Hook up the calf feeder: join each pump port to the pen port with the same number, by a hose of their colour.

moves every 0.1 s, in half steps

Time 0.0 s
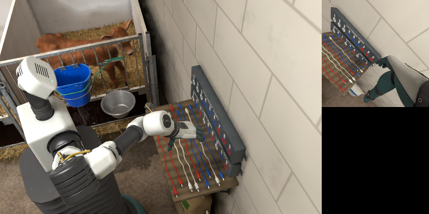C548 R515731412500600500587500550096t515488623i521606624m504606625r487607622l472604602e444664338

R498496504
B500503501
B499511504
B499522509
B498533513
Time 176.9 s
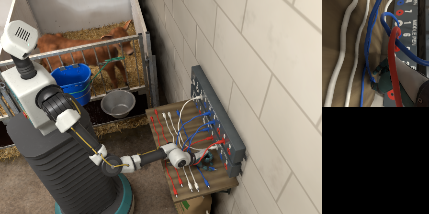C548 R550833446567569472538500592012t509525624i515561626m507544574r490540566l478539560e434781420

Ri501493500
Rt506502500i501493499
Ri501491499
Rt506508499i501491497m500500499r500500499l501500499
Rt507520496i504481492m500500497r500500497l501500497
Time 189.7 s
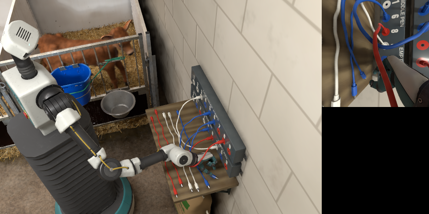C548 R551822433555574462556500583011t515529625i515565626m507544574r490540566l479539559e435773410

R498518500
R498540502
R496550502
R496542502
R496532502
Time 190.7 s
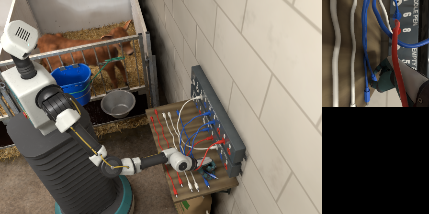C548 R551833434556574463556499583010t514529625i515564625m507544574r490540566l479539559e435779417

hold
Rt501506500i501494500
Rt501506500i501493500
Rt501502499i501497499
Rt502514495i503485495m500499499r500500499l500500499
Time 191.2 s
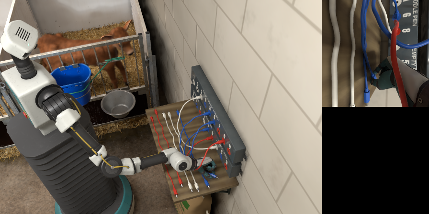C548 R551833434556574463556499583004t514534625i515562626m507544574r490540566l479539559e435779417

Rt503526489i505473488m500500497r500500497l500500497
Rt504532485i507465482l501500497
Rm500500497r500500497
Rm500500497r500500497l501501498
Rm500500497l500500498
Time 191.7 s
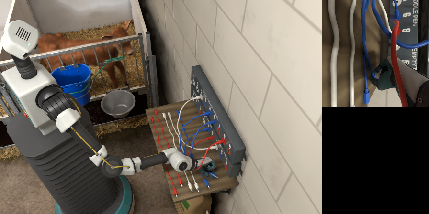C548 R551833434556574463556499583000t515537624i515561626m507544570r490540561l479540555e435779417

Rm500500497r500500497l500500498
Rm500500497l500500498
Rm500500497r500501497l500501498
R494496494
R494478492500498502500m500500497l500501498
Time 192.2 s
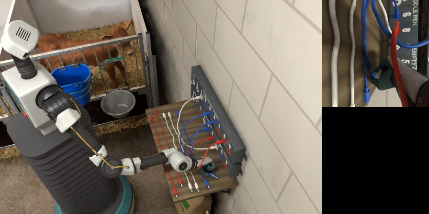C548 R551833434556574463556499583000t515537624i515561626m507544566r490541558l479541553e435779417

R497448486498492504500r499501499
R497418480494484504500t502523490i505472487m500501498r499501498
R495422482492484506500t501518493i504477491m500501498l500501499
R492454492t502521492i505474489r500501499
Rt502520492i504476490r500502499
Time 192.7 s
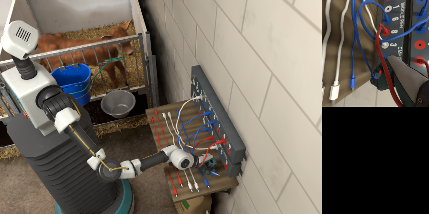C548 R550820430557574465548505587002t515535624i516559626m507545562r490542556l478542551e436768405

Rt501515495i503484494
hold
hold
hold
R498492500500498500500
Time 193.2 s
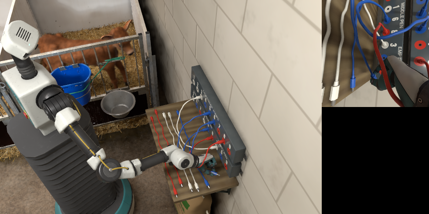C548 R550820430557575465548505587002t515535624i516559626m507545562r490543555l478542550e436768405

R498488496498498502500
R498486494498498504500
R496486494498496504500
R496484496498496504500
R496484496496496504500
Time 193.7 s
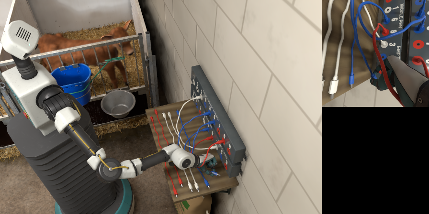C548 R550817428555575465546508588002t515535624i516559626m507545562r490543555l478542550e437765403

R498484496
R498486496496498502500
R496486496498498504500
R496484496498496504500
R496484494498496504500t502517494i503483494m500500501
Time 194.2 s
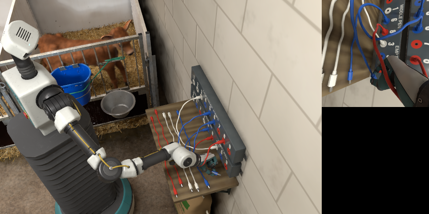C548 R550814427554576463543512589002t515535624i516559626m507545562r490543555l478542550e439762402

R496486494496498504500t501516494i502484494
R498486494496498504500
R498484494
R496484494498496502500
R496484496498496504500
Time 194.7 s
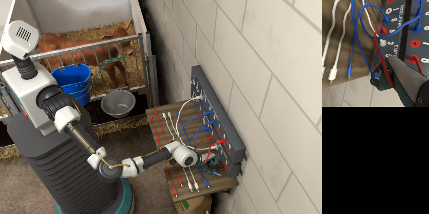C548 R550812425553575462541516590002t515535624i516559626m507545563r490543555l478542550e440759401

R496484496498496504500t502520493i503481492
R498484496498496504500t503523491i504478490
R496484498498496504500t503526490i505475489
R496484498500496506500t504529488i505472487
R496484496t504532485i504470484
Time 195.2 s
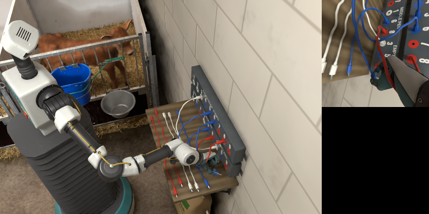C548 R550809424551577461538520590002t515535624i516559625m507545563r490543555l478542550e441756400

R496482496500498504500t504533484i506468483
R496482496498496504500
R496482496500496506500
R496482494500496506500
R496482494500496504500
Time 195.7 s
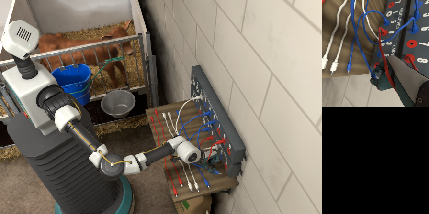C548 R550806423549577460536524590001t515536624i517559625m507545563r490543555l478542550e443754401

R496482494500496504500
R496482494502494504500
R496480494502494504500
R494480494504494504500
R494478494504494504500
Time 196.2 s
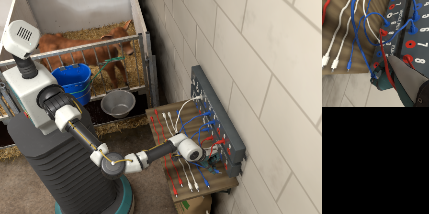C548 R550804423548578459532528590001t515536624i517559625m507545563r490543555l478542550e444753401

R494498498502500498500
R496502496504500498500
hold
hold
R496494498506498500500
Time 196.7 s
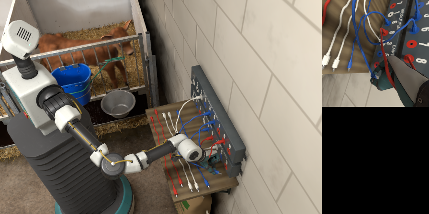C548 R550804423548577458534528590001t515536624i517559625m507545563r490543555l478542550e444754401

R496492498
R494496502508492500500
R487504515510480499500
R482512529510470495500
R482514539508464494500
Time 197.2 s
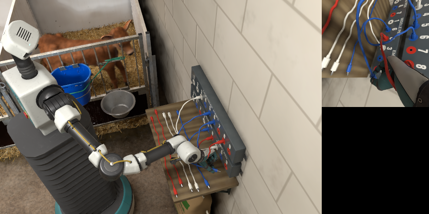C548 R549807427554577467522524594001t515536624i517559625m507545563r490543555l478542550e443752399

R486516543508462494500
R492518548508462494500
R496520548506464496500t504531485i505469484
R499520550504466496500
R503518550504466494500t504533484i505467483
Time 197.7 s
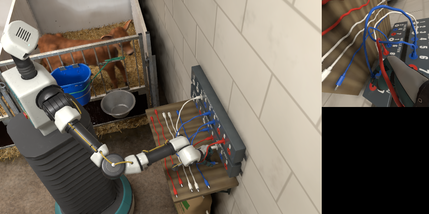C548 R549812439565576490493519598001t515536624i517559625m507545563r490543555l478542550e443757403

R507518550504466494500i506467483
R508516544504470496500
R503508528502482498500t504531485i505469484
Rt503524490i504476489m500500499
Rt502516495i503484494
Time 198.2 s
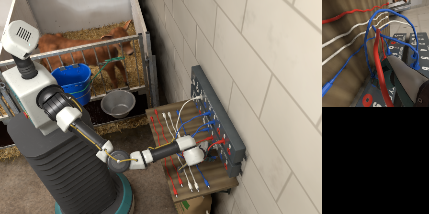C548 R550815447567574503477517596002t515536624i518559626m507545562r490543555l478542550e447762413

hold
hold
hold
hold
R506500504500506496500
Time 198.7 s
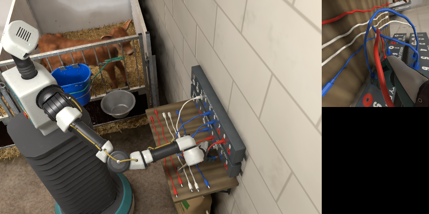C548 R550815446567574503478517596002t515535625i517559626m507545562r490543555l478542550e447762413

R514502507500512494500
R516502509
R514498507
R514496507t503519493i502482493m500500501
R514496507t503522491i502479491
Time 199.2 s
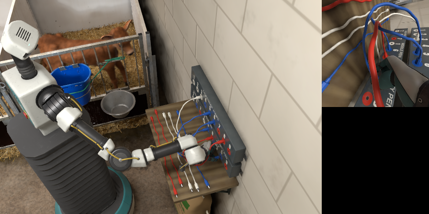C548 R555816448569572500483517597002t515535625i517559626m507545562r490543555l478542550e448764417

R512494507t504525490i503476490
R514492505t504528488i505473488
R516492503t503531486i506470486
R518492503t503534483i506468483
hold
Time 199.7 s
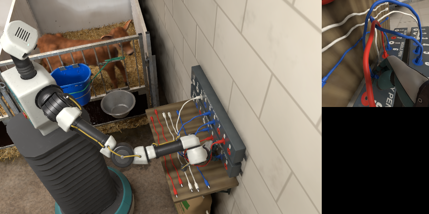C548 R556816448569572500482517597001t516536624i517559625m507545563r490543555l478542550e451764422

Rt504533484i506467483
hold
hold
hold
hold
hold
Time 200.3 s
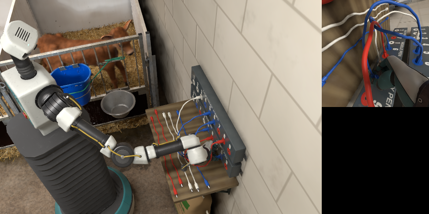C548 R556816448569572500482517597001t516536624i517559625m507545563r490543555l478542550e451764422

R506494502t503526489i504475489
R504494502t501509497i501491497
Rt500499500i500501500
R502494502t500497500i500503500
R492496498498496502500t500496500i500504500
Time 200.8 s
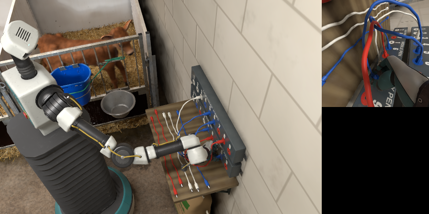C548 R557816448570572500483517597005t516534624i516562626m507545563r490543555l478542550e451764422

R478496495498490504500
R470496492498488504500
R468496492498488504500t500498500i500499500m500499504r500499502l500499501
R476498495i499499500m499499506r500498506l501498505
R488496497500496502500m499500506r500498504l500498504
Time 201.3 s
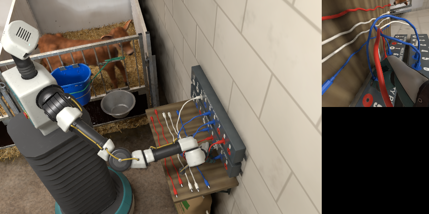C548 R551816447568573505474518595009t515530624i516564626m506544568r490541559l478540554e449763416

Rt499500500r500499506l501498506
Rt499505500i500494500m500499506r500499506l501499505
Rt500505500
Rt500503500i500497500
Rt501507498i501492497m500501500
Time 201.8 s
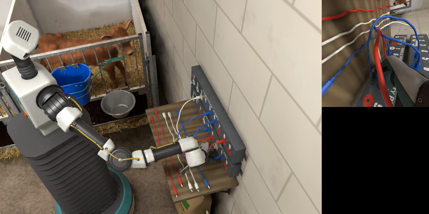C548 R551816447568573505474517595002t515534624i516559626m506543574r490540566l479539559e449763416

Rt500502500i500499500m500500501
R500496502m500500501
R502494502t500503499i501496499m500499500
R504494504t501510497i502488496m500500497r500500497l500500498
R506494504t501513496i502485495
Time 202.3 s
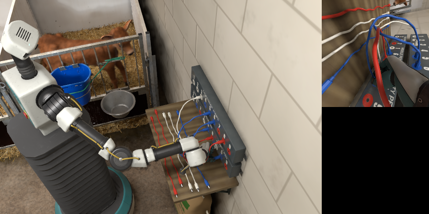C548 R552816447567574505474517595000t516537624i516556625m506543573r490540564l479539558e449763417

R510492505t501514495i502485494m500500497r500500497l501500497
R514492505t501516494i503483493m500500497r500500497
R518492507t501519493i503481492m500500497l501501498
R522492507t502521492i504479491m500500497r500500497l500500498
R524494509t500523491i501477489m500500497l500500498
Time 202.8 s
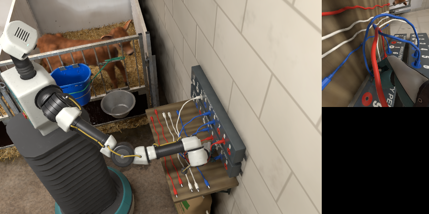C548 R554816447567574505474517595000t520539624i521556626m506544568r490540560l479539555e452762421

R522494509i497478489m500500497r500501497l500500498
R525492511i502476489m500500497l500501498
R529490512
Rm500501497r500501498l500501498
hold
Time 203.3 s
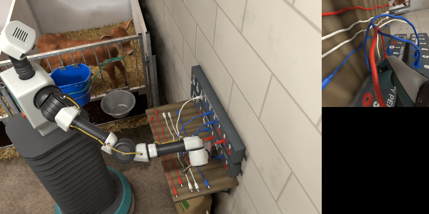C548 R554816447566575506473517595000t518539624i518556626m506544564r490541557l478541552e454762425

hold
R524492509r499501499l500501500
R520494509
R518496507
R520496507
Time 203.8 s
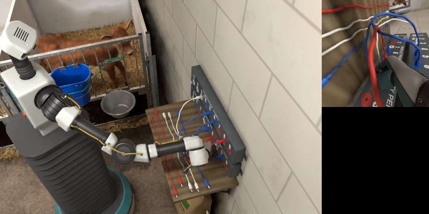C548 R554816447567574506473517595000t518539624i517557626m506545563r490542556l478542551e454762425

R524496509
R526496509
hold
hold
hold
R518496505t500518492i503478490m500500501r500500501
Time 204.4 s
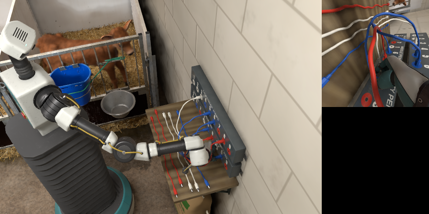C548 R554816448567574506473517595000t518539623i517557626m506545563r490542556l478542551e455761427

R512496503t499507497i501490495m500498503r500500503l501499503
R506496502t498494500i499503499m500499506r500498508l501497505
R498492500t498490501i499508500m500500509r500499506l500498504
R486474501t497489502i498509501m500500507
R474456503i498508501m500500505r500500502l500500502
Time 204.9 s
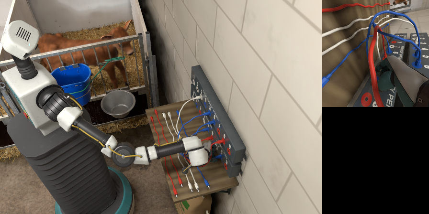C548 R554815447568573506474517595008t516530624i516563625m506543572r490541563l478539556e451762420

R466450506498504500500t499498500i499503500r500500502
R465450512498508500500i500499500r500500502l501500502
R463440516498516502500l501500502
R461424520498524504500r500499501
R465418522496530506500
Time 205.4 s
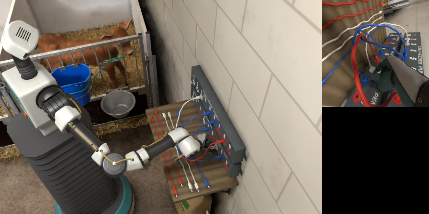C548 R546801450568574497484519597011t515528624i515565626m507543574r490541566l479539559e444754402

R469418524494534508500
R475422523491536510500
R477428519491536510500
R479430513492538506500
R482432505492538502500
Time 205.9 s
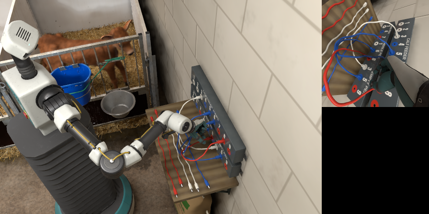C548 R540783453558577473512526596011t515528624i515565626m507543574r490540566l479539559e445746399

R486438493492538498500
R493448482492538496500
R500460468492538494500
R504472458492538492500
R511484448493538490500
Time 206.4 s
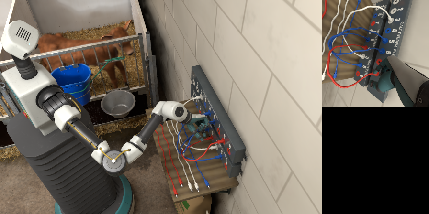C548 R538772447548572450543530585011t515528624i515565626m507543574r490540566l479539559e447749402

R515496445495536490500
R519510441497536488500
R519524441499534484500
R517548443503532480500
R513568449507530478500
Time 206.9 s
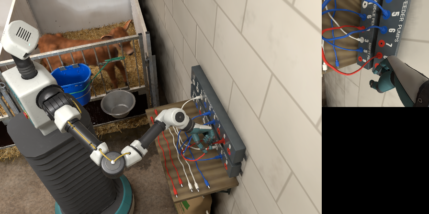C548 R542774433539567437568526569011t515528624i515565626m507543574r490540566l479539559e444750400

R504588460511528479500
R497598474515526479500
R495602486517528481500
R496600492515530485500
R496604498511528489500
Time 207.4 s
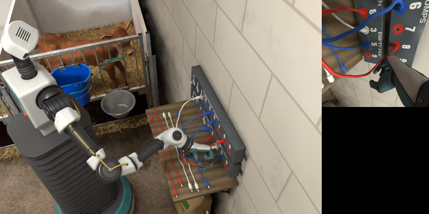C548 R543800424533569435587504549011t515528624i515565626m507543574r490540566l479539559e436768405

R498602500504524494500
R498586502500516498500
R500562504
R500538504
R498520504
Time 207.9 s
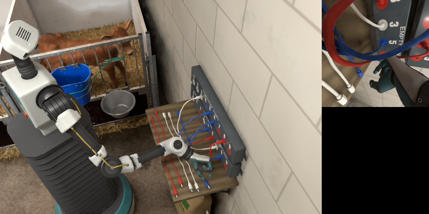C548 R543820424527569433593500538011t515528624i515565626m507543574r490540566l479539559e433781419

R498506502500502500500
hold
hold
hold
R500520502
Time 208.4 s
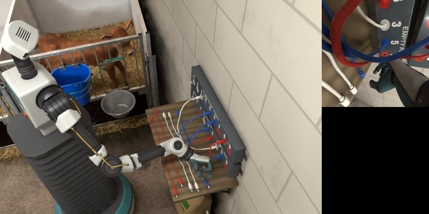C548 R543822424527570433593500537011t515528624i515565626m507543574r490540566l479539559e433782420

R500544504i499500499
R498554506
R498544504
R498532502
R498522500
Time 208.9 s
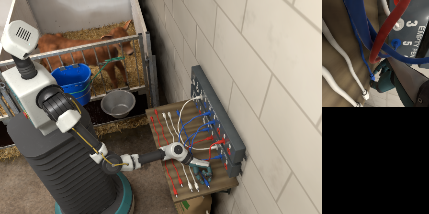C548 R543833425526570433593500537010t515528624i515564625m507543574r490540566l479539559e432785426

R498510500i500500501
Rt501502500
R498504500500500500500t502511497i501492498m500500498r500500498l500500499
Rt503523493i503481493m500500497r500500497l500500497
Rt504531487i506471486m500500497r500500497
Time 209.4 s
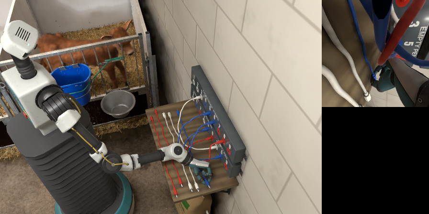C548 R544833425528569433593499538001t515536622i515561624m507543572r490540564l479539558e432786427

R496504500500500502500i506472486m500500497r500500497l501501497
Ri506472487m500500497r500500497
Rm500500497r500500497l501501498
Rm500500497r500501497l500500498
Rm500500497l500500498
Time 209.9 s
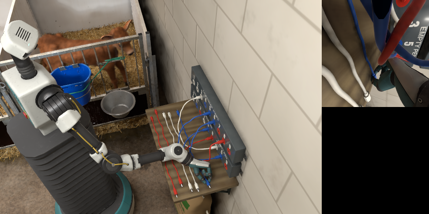C548 R544833425528569433593499538000t515538622i515561624m507544568r490540560l479540554e432786427

Rm500500497r500501497l500500498
R492494498
R484482495m500501497r500501498l500501499
R468464492500496500500
R450452493498490500500t502518493i504478491r500501499l500501499
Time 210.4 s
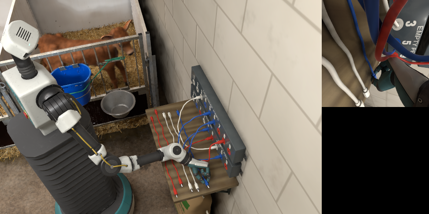C548 R541831424528569434592499538000t515538622i516561624m507545563r490542557l478541552e430785421

R422456498496482502500t501510497i502485495m500501498r500501499l500501499
R400464503494476506500t502512496i503483494m500501499
R387472514488474507500t502517493i503480492r499501499
R387474524482476507500t503521491i504478491
R396468543478480503500t503524489i505476489
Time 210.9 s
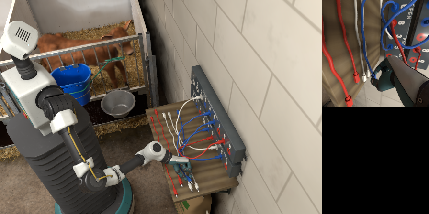C548 R520823425537566435584505554002t515536623i516560624m507546562r490543555l478542551e419771395

R411458559478482501500t503527488i505473487
R428448574480484501500t504528487i506471486
R442438583482482501500
R453432588484480505500
R459432590485478511500
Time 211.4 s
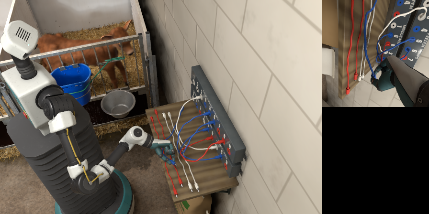C548 R500809443549555432573517566001t515537623i516560624m507546562r489543555l478542551e409781400

R465430590487476515500t503526488i505474488
R469430591489474515500t502518493i503481493
R475428591493470518500t501511496i502488496
R479430591497468518500
R489432590501466518500t501513496i502485495
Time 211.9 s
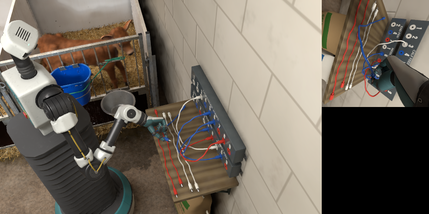C548 R493792465557557441552531580002t515536623i516561625m507546562r489543555l478542551e409797429

R499442586503464516500
R514450579507462514500
R522462569509462511500t502517494i503482493
R531468560510460509500t503520492i504479491
R535476550508460506500t503523490i505476489
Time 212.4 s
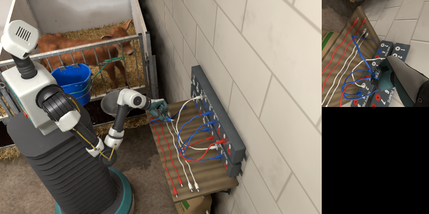C548 R497782485565567464520530593001t515536623i516560625m507546562r489543555l478542551e424795442

R542484542508460504500t503526488i505474487
R548490537510460507500t504529486i506471486
R560496535512462507500
R574502536514462509500
R590508539514468507500
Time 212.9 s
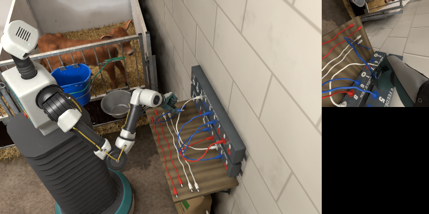C548 R511780496569572493486523596001t515537623i516560625m507546562r489543555l478542551e439782430

R598510541512474503500
R590512537508484500500
R575512528
R553510517
R532506510
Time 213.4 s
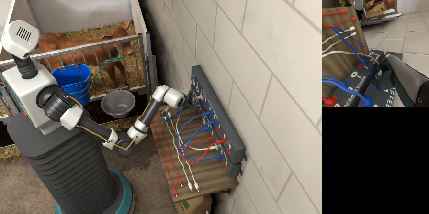C548 R531783504568573506473517595001t515537623i516560625m507546562r489543555l478542551e448777444

R514502505
Rt502522491i504476490
Rt501514495i503484494
Rt501510496i501487495
hold
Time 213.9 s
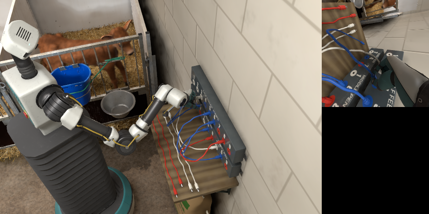C548 R534784505568573505474517595002t514536623i517560625m507546562r489543555l478542551e448777447

Rt503511496
hold
R498496500500502500500
R502496500500510498500
R506494500500516494500t503513496i501488496
